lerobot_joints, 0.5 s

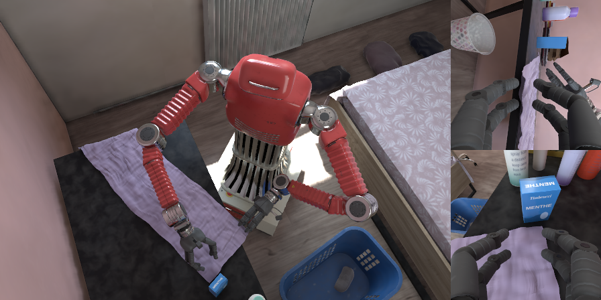R joints 91 20 -82 72 95 -49 68, 702 50 807, 27 65 -71, 92 -38 0, 48, tips 19 -32 147, 18 32 147, -18 32 147, -18 -32 147. L joints 85 50 -123 136 -32 -75 -72, 505 123 756, 92 -31 -24, 23 -8 97, 21, tips 18 18 146, 18 -18 146, -18 -18 146, -18 18 146. Torso joints 268. Camera 992 244 2355, -43 -19 -88, -43 90 2
{"right_j1.pos": 90.7, "right_j2.pos": 20.2, "right_j3.pos": -81.8, "right_j4.pos": 71.7, "right_j5.pos": 94.9, "right_j6.pos": -49.0, "right_j7.pos": 67.6, "right_grip.pos": 38, "right_thumb_x.pos": 18.6, "right_thumb_y.pos": -32.1, "right_thumb_z.pos": 146.6, "right_index_x.pos": 18.4, "right_index_y.pos": 31.7, "right_index_z.pos": 146.8, "right_middle_x.pos": -18.4, "right_middle_y.pos": 32.0, "right_middle_z.pos": 146.6, "right_ring_x.pos": -18.4, "right_ring_y.pos": -31.9, "right_ring_z.pos": 146.7, "left_j1.pos": 85.2, "left_j2.pos": 49.8, "left_j3.pos": -122.7, "left_j4.pos": 136.3, "left_j5.pos": -32.3, "left_j6.pos": -74.9, "left_j7.pos": -72.1, "left_grip.pos": 16, "left_thumb_x.pos": 18.5, "left_thumb_y.pos": 18.3, "left_thumb_z.pos": 146.3, "left_index_x.pos": 18.4, "left_index_y.pos": -18.4, "left_index_z.pos": 146.5, "left_middle_x.pos": -18.4, "left_middle_y.pos": -18.4, "left_middle_z.pos": 146.5, "left_ring_x.pos": -18.4, "left_ring_y.pos": 18.2, "left_ring_z.pos": 146.3, "t1.pos": 267.7}

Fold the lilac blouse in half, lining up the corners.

{"right_j1.pos": 88.1, "right_j2.pos": 16.2, "right_j3.pos": -80.6, "right_j4.pos": 65.9, "right_j5.pos": 95.4, "right_j6.pos": -46.8, "right_j7.pos": 63.2, "right_grip.pos": 38, "right_thumb_x.pos": 18.6, "right_thumb_y.pos": -31.8, "right_thumb_z.pos": 146.6, "right_index_x.pos": 18.4, "right_index_y.pos": 31.6, "right_index_z.pos": 146.7, "right_middle_x.pos": -18.4, "right_middle_y.pos": 31.7, "right_middle_z.pos": 146.6, "right_ring_x.pos": -18.4, "right_ring_y.pos": -31.6, "right_ring_z.pos": 146.7, "left_j1.pos": 85.3, "left_j2.pos": 49.3, "left_j3.pos": -122.3, "left_j4.pos": 135.4, "left_j5.pos": -31.8, "left_j6.pos": -74.4, "left_j7.pos": -71.9, "left_grip.pos": 7, "left_thumb_x.pos": 18.5, "left_thumb_y.pos": 12.1, "left_thumb_z.pos": 146.3, "left_index_x.pos": 18.4, "left_index_y.pos": -10.8, "left_index_z.pos": 146.5, "left_middle_x.pos": -18.4, "left_middle_y.pos": -11.2, "left_middle_z.pos": 146.5, "left_ring_x.pos": -18.4, "left_ring_y.pos": 12.4, "left_ring_z.pos": 146.3, "t1.pos": 267.7}
